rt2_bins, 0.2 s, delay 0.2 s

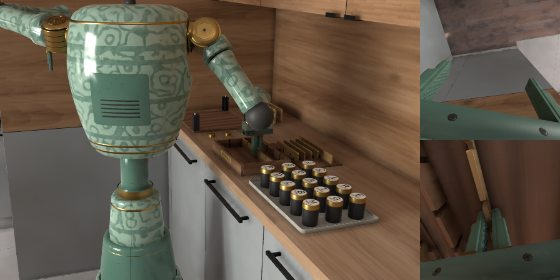R 219 -428 32, 0 -1 -100, -38 93 -1, 8. L 425 369 303, 0 0 -100, 0 100 0, 110. Base. Camera -1687 -367 674, 95 6 -30, 7 -100 1

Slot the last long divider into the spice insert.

0 128 128 134 128 128 128 213 128 128 128 128 128 128 0 128 128 128
